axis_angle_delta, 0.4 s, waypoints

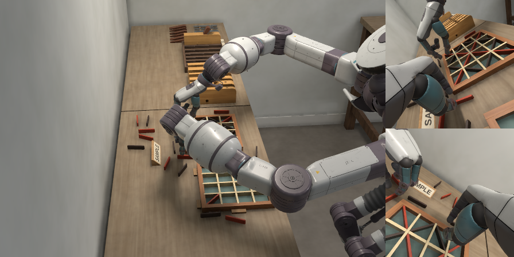R 835 -257 76, 7 2 -100, 100 3 7, 5, tips 22 40 153, 24 76 155, 8 54 93. L 860 -77 56, -1 -8 -100, -2 100 -8, 5, tips 22 -40 154, 24 -76 155, 9 -55 93. Base. Camera 898 1373 1109, -5 -83 -55, -100 7 -2

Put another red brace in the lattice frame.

right position: 5.2 -7.4 -2.1; rotation: 0.00 -0.08 -1.00 7.2; gripper: 0.4; thumb: 0.0 0.0 0.0; index: 0.0 0.0 0.0; middle: 0.0 0.0 0.0
left position: 0.0 0.0 0.0; gripper: 0.5; thumb: 0.0 0.0 0.0; index: 0.0 0.0 0.0; middle: 0.0 0.0 0.0
